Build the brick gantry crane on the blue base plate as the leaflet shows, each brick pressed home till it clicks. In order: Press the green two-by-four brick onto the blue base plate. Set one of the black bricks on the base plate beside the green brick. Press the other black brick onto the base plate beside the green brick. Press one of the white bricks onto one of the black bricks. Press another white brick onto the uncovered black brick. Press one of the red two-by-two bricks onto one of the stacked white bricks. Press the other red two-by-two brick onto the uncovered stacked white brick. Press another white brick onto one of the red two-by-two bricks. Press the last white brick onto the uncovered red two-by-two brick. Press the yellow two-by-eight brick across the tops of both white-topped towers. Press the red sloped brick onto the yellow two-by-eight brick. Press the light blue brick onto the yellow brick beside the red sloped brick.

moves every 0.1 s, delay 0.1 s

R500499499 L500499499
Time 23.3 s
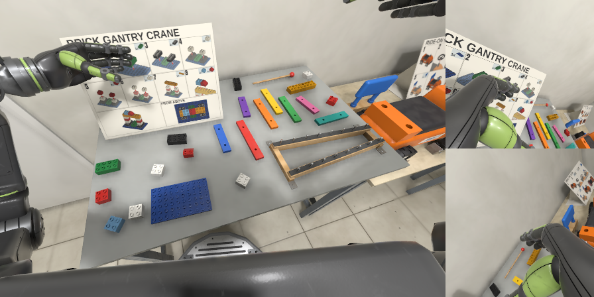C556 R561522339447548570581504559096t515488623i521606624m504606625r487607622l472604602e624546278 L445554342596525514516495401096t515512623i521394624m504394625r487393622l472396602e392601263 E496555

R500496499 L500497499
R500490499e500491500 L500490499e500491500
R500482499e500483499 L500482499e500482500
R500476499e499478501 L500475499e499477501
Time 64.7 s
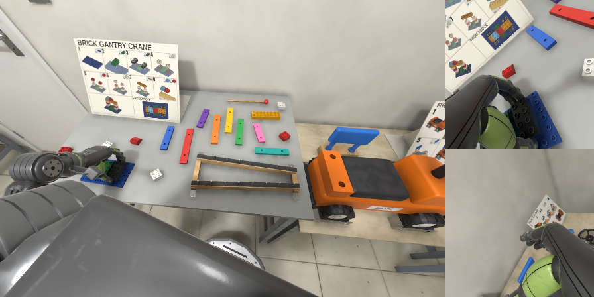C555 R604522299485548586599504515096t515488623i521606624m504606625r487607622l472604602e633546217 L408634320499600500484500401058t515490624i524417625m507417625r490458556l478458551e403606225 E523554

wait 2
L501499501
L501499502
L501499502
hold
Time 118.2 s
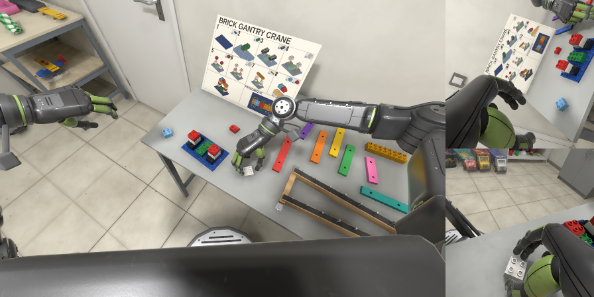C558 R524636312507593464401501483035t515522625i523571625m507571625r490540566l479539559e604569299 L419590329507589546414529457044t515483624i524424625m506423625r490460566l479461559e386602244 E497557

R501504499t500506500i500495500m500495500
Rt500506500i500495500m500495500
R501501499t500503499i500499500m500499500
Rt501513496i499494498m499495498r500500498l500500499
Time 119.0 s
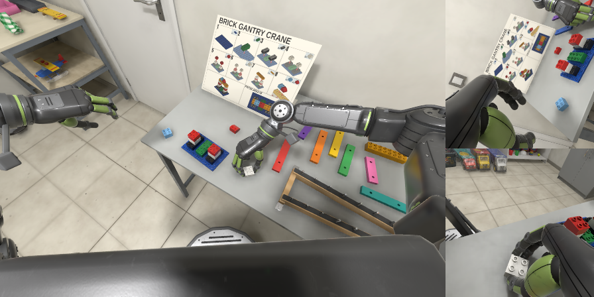C557 R524638313507593464401501483026t515527624i523567625m507567625r490540562l479539556e604569299 L419590329507589546414529457044t515483624i524424625m506423625r490460566l479461559e386602244 E497557

R501497499r500500497l501501498
R501491499m499486495r500500497l500500498
R500481500500501500500t503526491i498487496m499488496l500500498
R496472502500502500500t502521494i499489497m500490497r500501497l500500498
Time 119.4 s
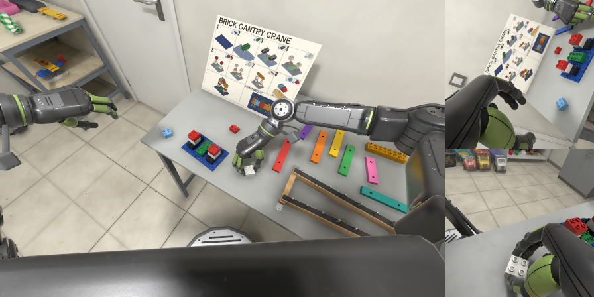C558 R524632313507593464401501484026t515526624i523567625m506567625r491540559l479540553e604568298 L419590329507589546414529457044t515483624i524424625m506423625r490460566l479461559e386602244 E497557

R485465509500508500500l500501498e498481506
R474463517500514500500
R464468523500519500500r499501499l500501499
R457475527500523500500
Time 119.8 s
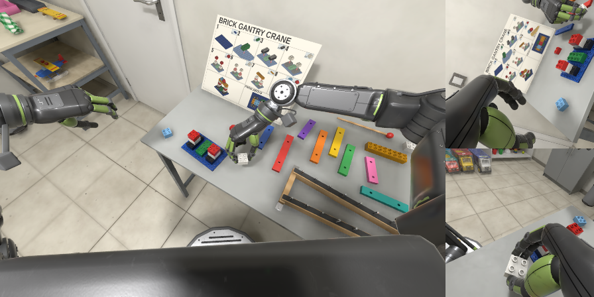C558 R510618321498593463400501507026t515526624i524567625m507567625r490541557l479541551e601560302 L419590329507589546414529457044t515483624i524424625m506423625r490460566l479461559e386602244 E497557

R454481529500524500500t503523493m499489496r500501499l500501499
R453485530500525500500t503526491i498487496m499488495r500502499e472485517
R453489530501526501500t503529490i498486496m499486495e468483517
R454493529501525501500t503530489i498485495m499486494e465482516
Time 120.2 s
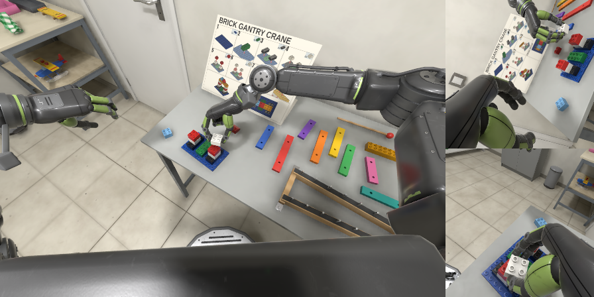C558 R492613333486593466408501539026t515526624i524567625m507567625r490543556l478542551e589554310 L419590329507589546414529457044t515483624i524424625m506423625r490460566l479461559e387602244 E497557

R458501526501523501500
R465509522501520500500
R480514513501512500500
R493516505501505500500
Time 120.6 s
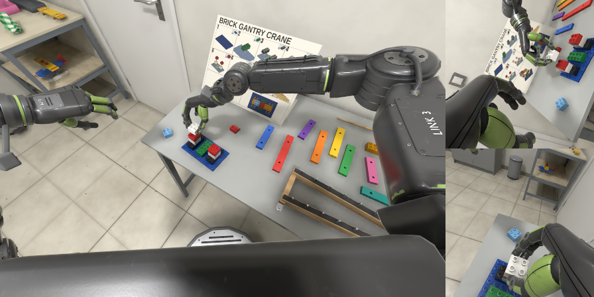C558 R477615343477593471422501563026t515526624i524567625m507567625r490543556l478542551e575550315 L420590329507589546414529457044t515483624i524424625m506423625r490460566l479461559e387602244 E497557

R500511501t503526491i498487496m499487495
Rt503521494i498489497m499490497
hold
hold
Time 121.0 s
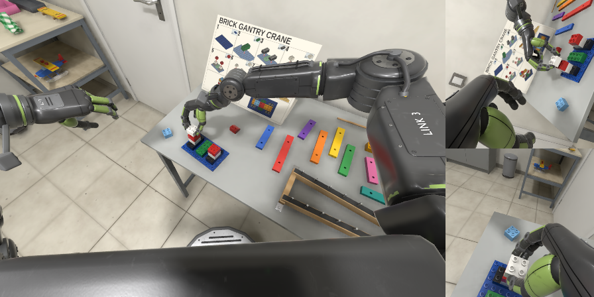C558 R476618343477593472423500564026t515526624i524567625m506567625r490543556l478542551e574551315 L420590329507589546414529457044t515483624i524424625m506423625r490460566l479461559e387602244 E497557

R500503499501501500500
R501506498
R501505498
R501502498
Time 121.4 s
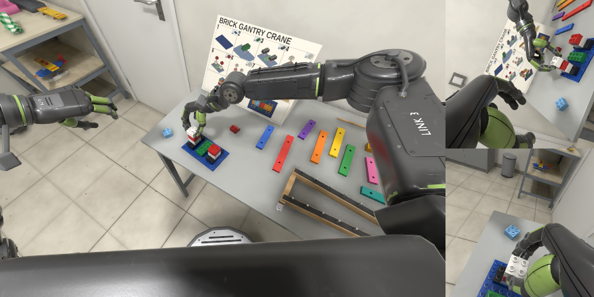C558 R476620343477593473423500564026t516526624i524567625m506567625r490543556l478542551e574552315 L420590329507589546414529457044t515483624i524424625m506423625r490460566l479461559e387602244 E497557

hold
R502500499t502523493m499489496
R502500500t502522493m499490496
hold
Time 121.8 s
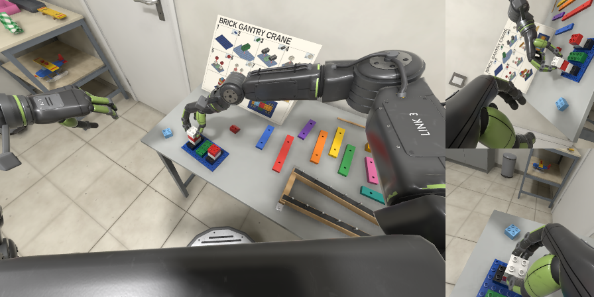C558 R476620343477593473423500564026t515526624i524567625m506567625r490543556l478542551e574552315 L420590329507589546414529457044t515483624i524424625m506423625r490460566l479461559e387602244 E497557

R501501500t502524492i498488496m500489495
R500502500t503527491i498486496m500487495
R500506499t503530489i498485495
R500510497m499487495
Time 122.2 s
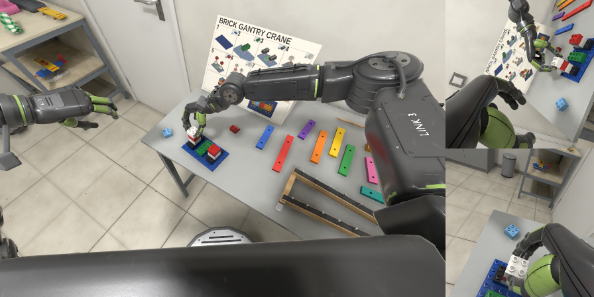C557 R476621344476593473423499564026t515526624i523567625m507567625r490543556l478542551e573553315 L420590329507589546414529457044t515483624i524424625m506423625r490460566l479461559e387602244 E497557

R500510497
hold
R501501498
R502496499
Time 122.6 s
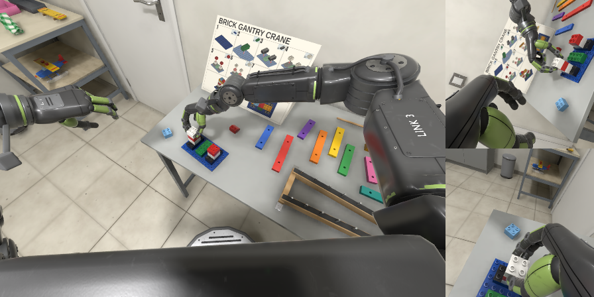C557 R476621343477593473423500564026t515526624i523567625m506567625r490543556l478542551e573553315 L419590329507589546414529457044t515483624i524424625m506423625r490460566l479461559e387602244 E497557

R501495499e498494501
Rt503527491i499487497m500488496
Rt502522494i499490498m500491497
hold
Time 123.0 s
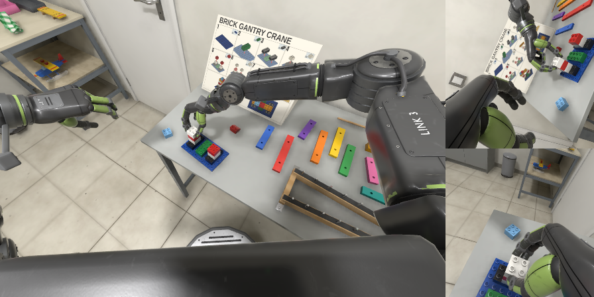C558 R476620343477593472423500564026t515526624i523567625m507567625r490543556l478542551e574551315 L420590329507589546414529457044t515483624i524424625m506423625r490460566l479461559e387602244 E497557

Ri499489497
hold
hold
hold
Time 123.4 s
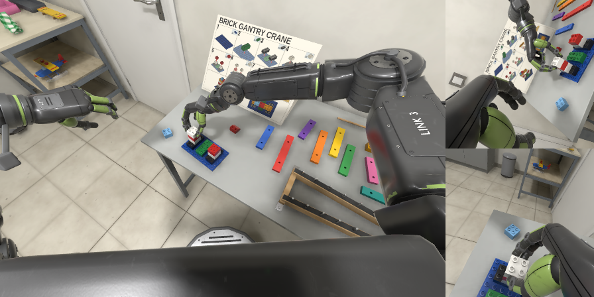C558 R476620343477593473423500564027t515526625i524567625m507567625r490543556l478542551e574551315 L420590329507589546414529457044t515483624i524424625m506423625r490460566l479461559e387602244 E497557

R501500499t501516496i499493498m500493498
R501501499t500505499i500498499m500498499
R501501499t500499500i500501500m500501500
Rt500497500i500503500m500503500
Rt500494500i500505500m500505500
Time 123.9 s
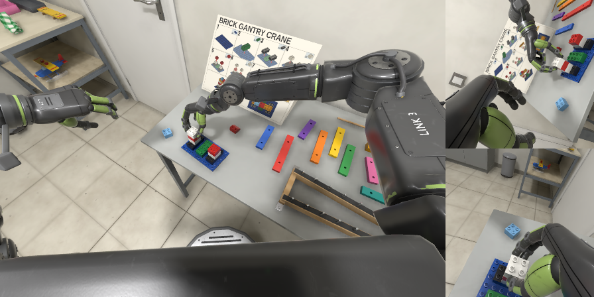C558 R476621343477593473423500564032t515523625i524569625m507570625r490543556l478542551e573552315 L420590329507589546414529457044t515483624i524424625m506423625r490460566l479461559e387602244 E497557

Rt500493500i500508500m500508500r500499502l500499501
Rt500495500i500505500m500504500r500498506l500498505
Rt500499500i500502500r500499504l500498504
R501498499r500499503l501499506
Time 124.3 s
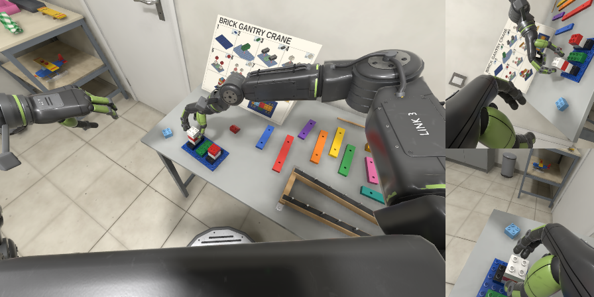C558 R476621343477593473423500564043t514518625i524575625m507575625r490541560l478540554e573552315 L420590329507589546414529457044t515483624i524424625m506423625r490460566l479461559e387602244 E497557

R501492499r500498504
R503485499t501500500i500501500m500501500l501500504
R513480498501502499500l500500502
R525480497502505498500r500500502
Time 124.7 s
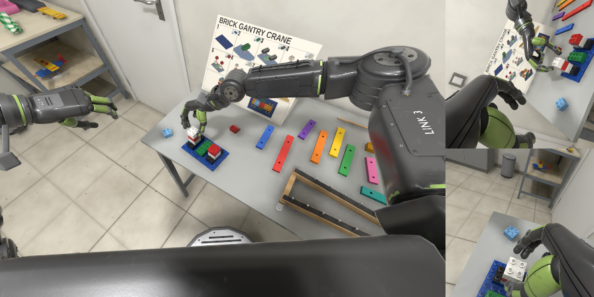C558 R478616343477594473424500565043t515518625i524576625m507576625r490539564l479539559e576548314 L420590329507589546414529457044t515483624i524424625m506423625r490460566l479461559e387602244 E497557

R541485497503508497500r500501501
R554492496504510496500r500501501e538475483
R559496496504511495500e541481479
R559497496504511495500e542490476
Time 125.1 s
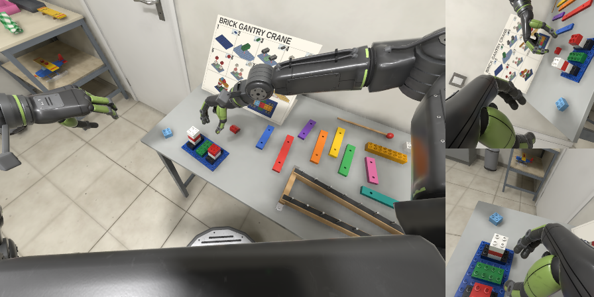C558 R499612342479596482435500576043t515518625i524576625m507576625r490540566l478539559e592538307 L420590329507589546414529458044t515483624i524424625m506423625r490460566l479461559e387602244 E497557

R559499496504511494500e542495473
R559499496504512494500e539499471
R559501496503512494500e536500469
R559500497503511494500
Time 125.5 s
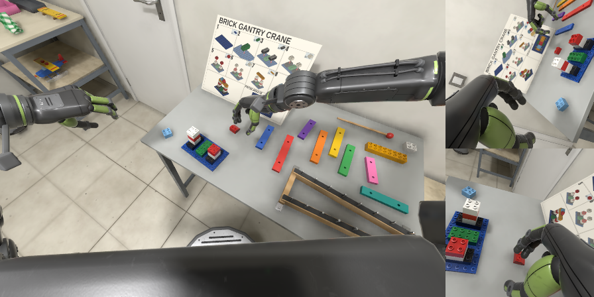C558 R528612341485599492451500587043t515518625i524576625m507576625r490540566l478539559e610537294 L419590329507589546414529458044t515483624i524424625m506423625r490460566l479461559e386602244 E497557

R559501497503511493500
R558501497503511493500
R558502497502511493500e528514462
R558502497502511493500
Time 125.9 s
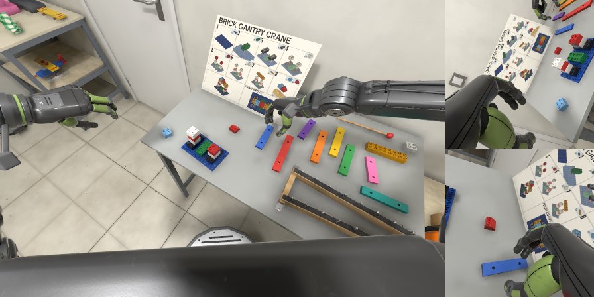C557 R551612341493600498465500594043t515518625i524576625m507576625r490540566l478539559e624542277 L419590329507589546414529458044t515483624i524424625m506423625r490460566l479461559e386602244 E497557

R558502497502511493500
R558502498502512493500
R559503498501512493500
R557503498501511493500
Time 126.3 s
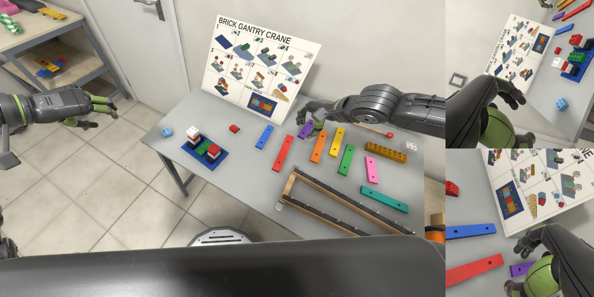C557 R581614340504600501485500599043t515518625i524576625m507576625r490540566l478539559e631547261 L419590329507589546414529458044t515483624i524424625m506423625r490460566l479461559e386602244 E497557

R557503498501511493500
R558503498501512492500
R558503498500512492500
R557504499500511493500
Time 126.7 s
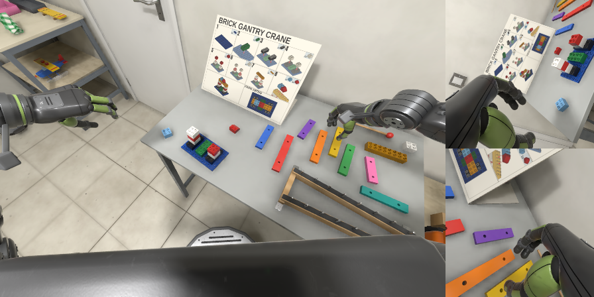C557 R604616339514599500500500600043t515518625i524576625m507576625r490540566l478539559e634551249 L419590329507589546414529458044t515483624i524424625m506423625r490460566l479461559e386602244 E497557

R557505499500511493500
R558504499500512493500
R558504499499512493500
R558505499499512492500
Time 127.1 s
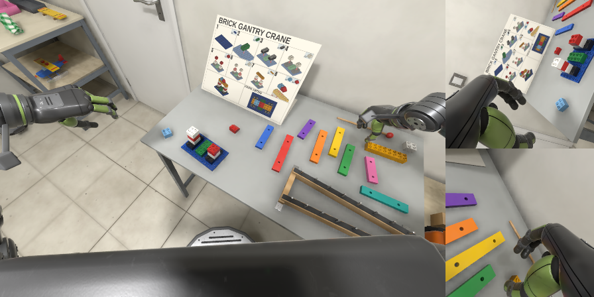C557 R630618338524597496518500598043t515518625i524576625m507576625r490540566l478539559e634553244 L419590329507589546414529458044t515483624i524424625m506423625r490460566l479461559e386602244 E497557

R557506499499512492500
R557506499498511493500
R557507499498511493500
R556508500498511493500
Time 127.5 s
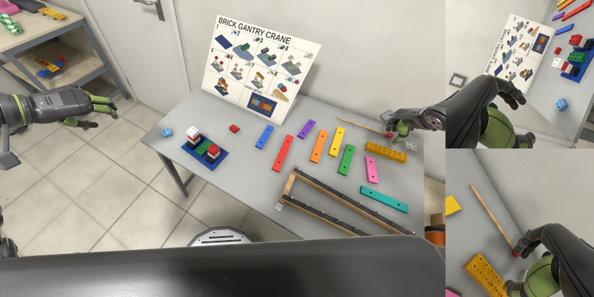C557 R656621337532594488535500594043t515518625i524576625m507576625r490540566l478539559e634553247 L419590329507589546414529457044t515483624i524424625m506423625r490460566l479461559e386602244 E497557

R553510500498511493500
R547512499498510494500
R532515499499507496500
R516515500500503498500
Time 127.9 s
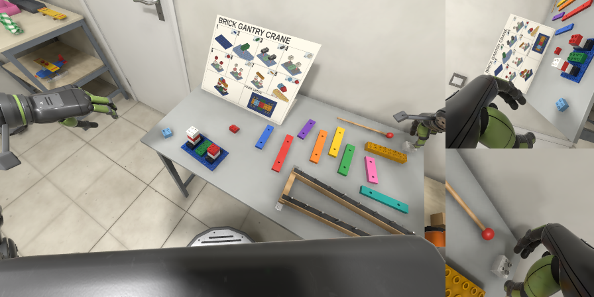C557 R676627336537591480548500588043t515518625i524576625m507576625r490540566l478539559e633553256 L419590329507589546414529457044t515483624i524424625m506423625r490460566l479461559e386602244 E497557

R506509500500501498500
hold
hold
hold
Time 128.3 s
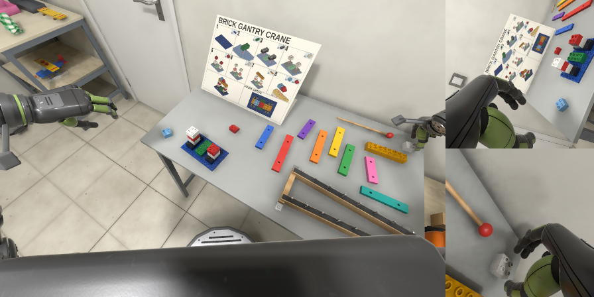C557 R678630337538590479549500587043t515518625i524576625m507576625r490540566l478539559e632553258 L419590329507589546414529457044t515483624i524424625m506423625r490460566l479461559e386602244 E497557

hold
hold
R498498500
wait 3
R499505498500497500500
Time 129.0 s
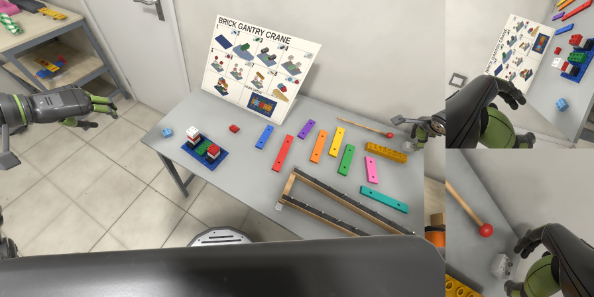C557 R678629337538590479549499587043t515518625i524576625m507576625r490540566l478539559e632553258 L419590329507589546414529457044t515483624i524424625m506423625r490460566l479461559e386602244 E497557

R499511497500495500500t500506500i500495500m500495500
R500513497500496500500
R500512499t500506500i500495500m500495500
R499508499t500505500i500495500m500495500
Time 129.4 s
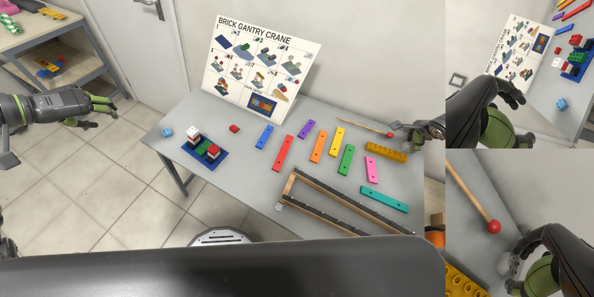C557 R678635336539590481544500590034t515523625i524572625m507571625r490540566l478539559e632554259 L419590329507589546414529457044t515483624i524424625m506423625r490460566l479461559e386602244 E497557

R499504499t499505500i500495500m500495500
R499501499t499500500i500495500m499500500
Rt501511497i499496499m499495498r500500499l500500499
Rt503523493i499491497m499490496r500500497l500500497
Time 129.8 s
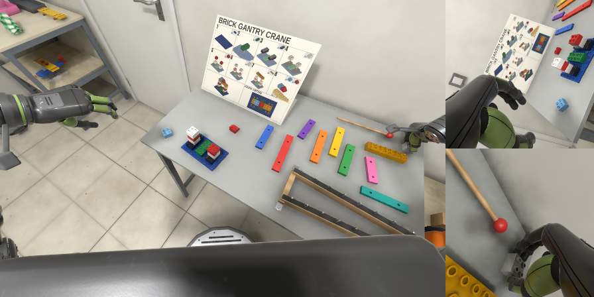C557 R678636336539590481544500590029t514525625i524568626m506569626r490540566l478539559e632555259 L419590329507589546414529457044t515483624i524424625m506423625r490460566l479461559e386602244 E497557

Rt504531488i498487495m500486494l501500497
Ri498486496r500500497
Rt503529489i498485496m500485495r500500497l501501498
Rl501501498
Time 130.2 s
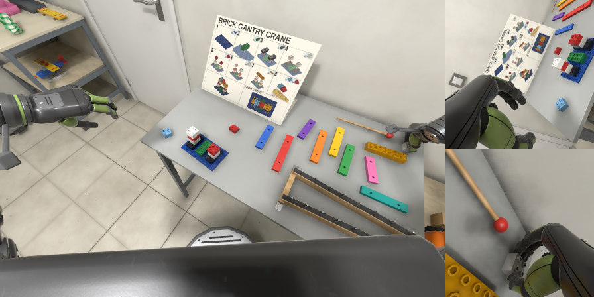C557 R678637336539590481544500590026t515528624i523568625m507568625r490540562l479539556e632555259 L419590329507589546414529457044t515483624i524424625m506423625r490460566l479461559e386602244 E497557

R500495500r500500497l500500498
R498491500l500500498
R492483499501499500500r500501497l500500498
R484477498500497500500
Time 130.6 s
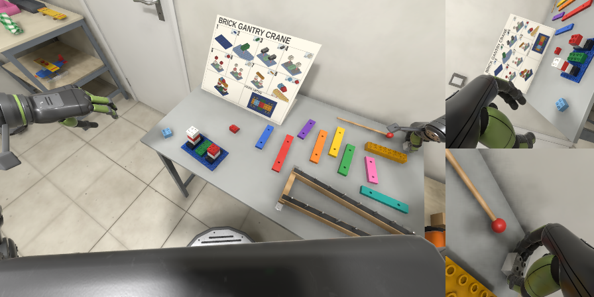C558 R677634336539590481544500590026t515528624i523568625m507568625r490540559l479540554e632554256 L419590329507589546414529457044t515483624i524424625m506423625r490460566l479461559e386602244 E497557

R468477497500493500500l500501498
R452480496500490500500
R445484495500489500500r499501499
R442488496499488500500
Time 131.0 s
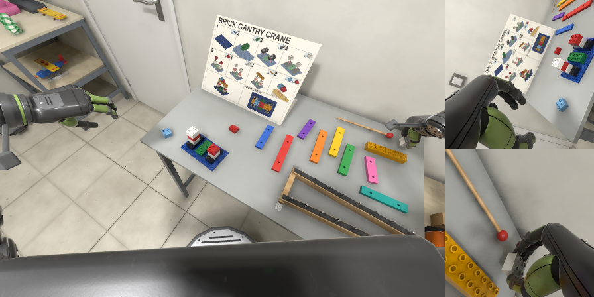C557 R662625335541590487533499594026t515528624i523568625m507568625r490541557l478541551e634553247 L419590329507589546414529457044t515483624i524424625m506423625r490460566l479461559e386602244 E497557

R441490496499488501500
R440492496500488501500r500502499l500501499
R440493495500487500500
R440493495499487500500
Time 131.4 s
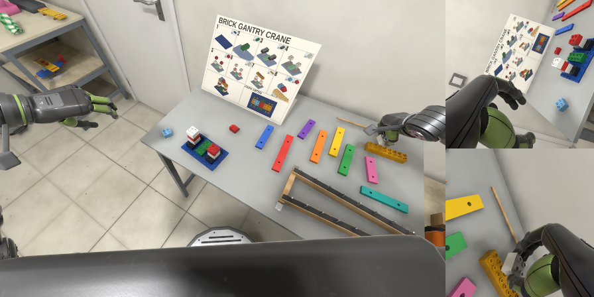C557 R636621334543590495515499599026t515528624i523568625m507568625r490543556l478542551e635553244 L419590329507589546414529457044t515483624i524424625m506423625r490460566l479461559e386602244 E497557

R441494496499488501500
R441494496500488501500
R441495496500488500500
R441495496499488500500e496496525 Le500500499
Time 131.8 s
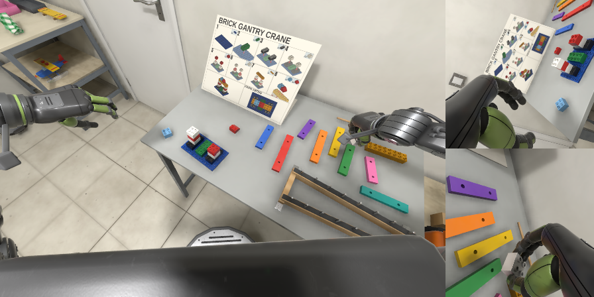C557 R610619333543590503496499600026t515528624i523568625m507568625r490543556l478542550e634553250 L419590329507589546414529457044t515483624i524424625m506423625r490460566l479461559e386602244 E497557

R441495496499487501500e494494530
R442494496500488501500
R442496494500488500500
R442496495500488500500
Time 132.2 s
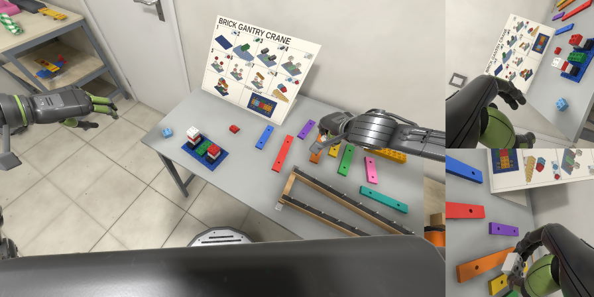C557 R584617332542590510478499597026t515528624i523568625m507568625r490543556l478542550e630552264 L419590329507589546414529457044t515483624i524424625m506423625r490460566l479461559e386602244 E497557

R442496496499488500500e479496546 Le499500500
R442496496499488500500e475494548
R442496496500487500500e471497546
R442497496500487501500e466499544
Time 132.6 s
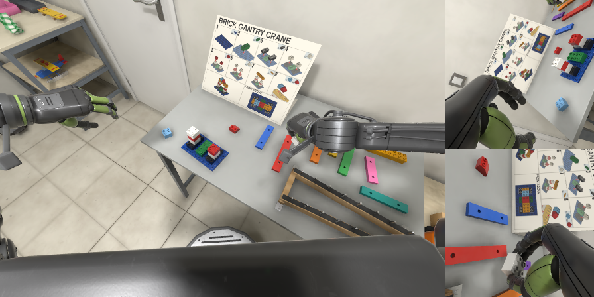C557 R558616331539590517460500592026t515528624i523568625m507568625r490543556l478542550e619550285 L419590329507589546414529457044t515483624i524424625m506423625r490460566l479461559e386602244 E497557

R443498495500488500500e462500543
R443497495500488500500e458501540
R442497495500488501500e454499536
R442497496501488501500
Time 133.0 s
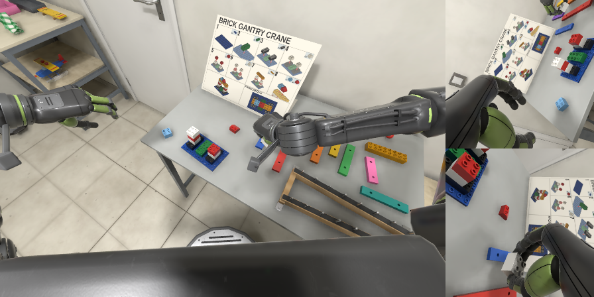C558 R529615329534591525441500581026t515528624i523568625m507568625r490543556l478542550e601550303 L419590329507589546414529457044t515483624i524424625m506423625r490460566l479461559e386602244 E497557

R443498496500487500500
R444499496500487500500
R448501496500488501500e455503517
R454503496500490501500e460502513
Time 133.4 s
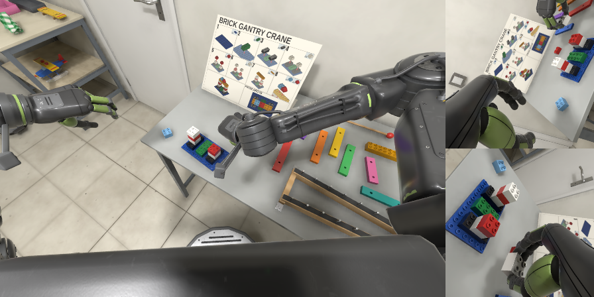C558 R506615328530590530429500570026t515528624i523568625m507568625r490543556l478542550e580551313 L419590329507589546414529457044t515483624i524424625m506423625r490460566l479461559e386602244 E497557

R468506497501493501500
R481508498501496501500
R493505499500498501500
hold
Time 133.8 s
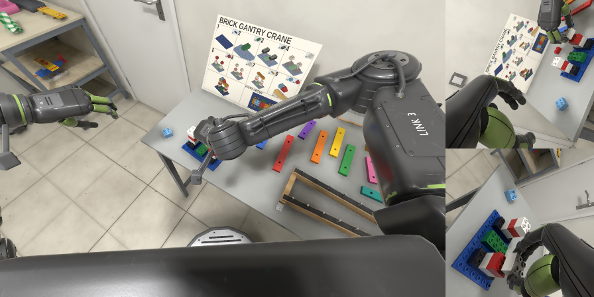C558 R493618328527590533422500563026t515528624i523568625m507568625r490543556l478542550e572553315 L420590329507589546414529457044t515483624i524424625m506423625r490460566l479461559e387602244 E497557

hold
Rt504528490i499485496m498485494
hold
hold
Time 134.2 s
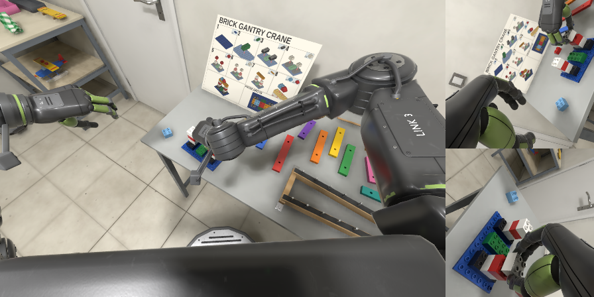C558 R493618328526591533422499563026t516528624i524568625m506568625r490543556l478542550e572553315 L420590329507589546414529457044t515483624i524424625m506423625r490460566l479461559e386602244 E497557

R502499499
hold
R502499499
hold
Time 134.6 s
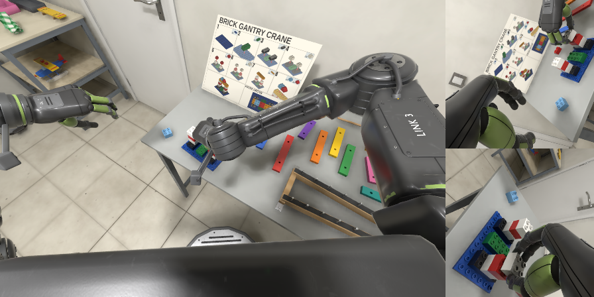C558 R494618328526591533422499563026t516527624i524568625m505568625r490543556l478542550e572553315 L420590329507589546414529457044t515483624i524424625m506423625r490460566l479461559e386602244 E497557

hold
R502502499501498500500
R502504498501496500500
R502504498
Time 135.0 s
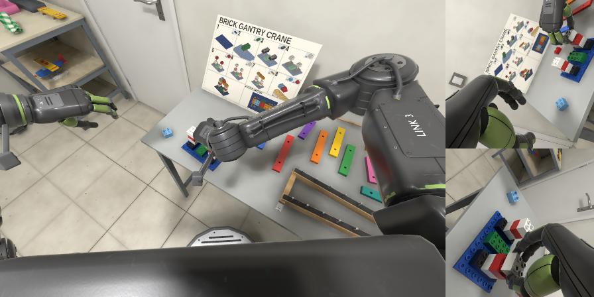C558 R494619328525590535421499561026t516527624i524568625m505568625r490543556l478542550e573554315 L420590329507589546414529457044t515483624i524424625m506423625r490460566l479461559e386602244 E497557

R501502499
R501500499t502528489m500486494
R502500499
R502500500
R502500501
